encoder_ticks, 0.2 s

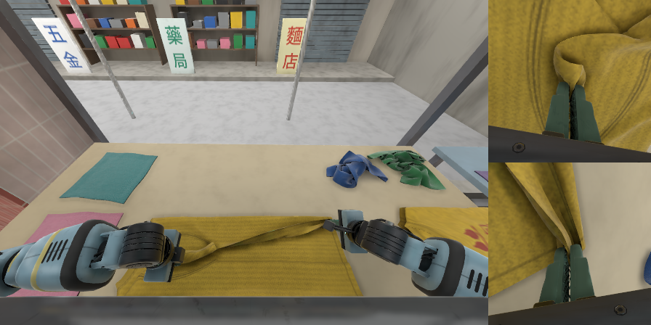R joints 30 64 -44 129 20 -66 -28, 410 -313 832, 57 -1 -82, 82 0 57, 4. L joints 61 53 -78 138 45 -91 -10, 296 201 834, 13 0 -99, 99 -1 13, 4. Torso joints 468. Base. Head 0 45. Camera 155 0 1389, 71 0 -71, 0 -100 0
2386,2779,1548,3521,2278,1292,1729,4,2746,2650,1164,3615,2560,1009,1937,4,468,0,0,2048,2048,2560

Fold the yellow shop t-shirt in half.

2387,2783,1550,3528,2281,1288,1730,42,2765,2651,1151,3612,2581,1013,1941,43,468,0,0,2048,2048,2561
